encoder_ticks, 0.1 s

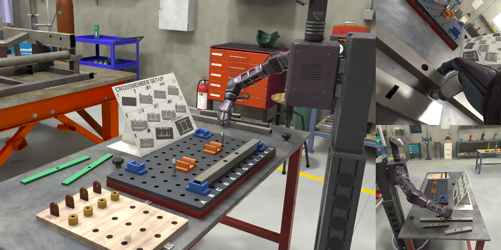R joints 59 68 -92 62 139 -62 -108, 414 -401 -5, 1 1 -100, 22 97 1, 33, tips 13 16 104, 20 61 105, 5 62 105, -8 34 55, -18 33 50. Torso joints 694. Base. Camera 43 1466 588, 28 -91 -31, -95 -30 3
2719,2827,997,2749,3630,1346,814,33,13,16,104,20,61,105,5,62,105,-8,34,55,-18,33,50,694,0,0,2048

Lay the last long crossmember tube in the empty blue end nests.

2719,2827,997,2748,3630,1345,814,26,13,20,104,20,57,105,5,57,105,-9,34,55,-18,33,49,694,0,0,2048
